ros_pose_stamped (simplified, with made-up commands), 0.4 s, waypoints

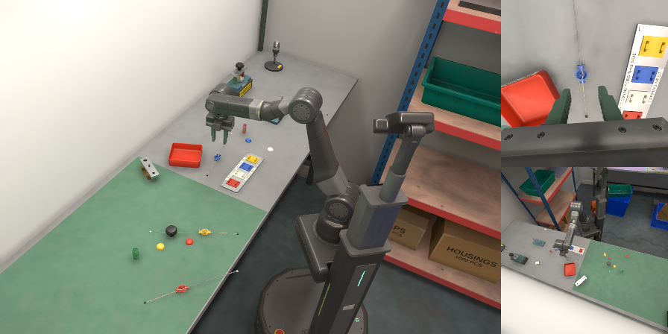R 435 427 108, 0 0 -100, -50 -87 0, 40. Base. Camera -986 703 1228, 72 -22 -66, -22 -97 8
pose: {position: {x: 0.4349, y: 0.4274, z: 0.1081}, orientation: {x: 0.966, y: -0.258, z: 0.001, w: 0.000}}
gripper: {position: 0.0400}
base: {forward: 0.0000, left: 0.0000, turn_left: 0.000}

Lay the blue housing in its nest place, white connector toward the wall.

pose: {position: {x: 0.4361, y: 0.4321, z: 0.1051}, orientation: {x: 0.966, y: -0.258, z: 0.001, w: 0.001}}
base: {forward: 0.0009, left: 0.0001, turn_left: -0.001}
